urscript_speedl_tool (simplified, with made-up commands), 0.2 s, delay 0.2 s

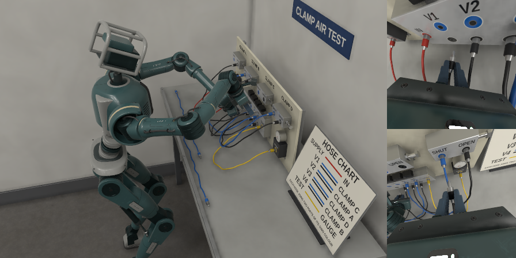R 216 930 1448, 50 86 12, 23 0 -97, 14. L 196 1150 1795, 39 71 58, 19 55 -81, 13. Base. Camera 1228, -2 58 82, 100 4 0

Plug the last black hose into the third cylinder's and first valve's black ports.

right: speedl(in_tool([0.000, 0.000, 0.000, 0.00, 0.00, 0.00]), a=5)
right: rq_move(254)
left: speedl(in_tool([0.051, -0.034, 0.028, 0.00, 0.00, 0.03]), a=5)
left: rq_move(254)
set_base([0.000, 0.000, 0.00])
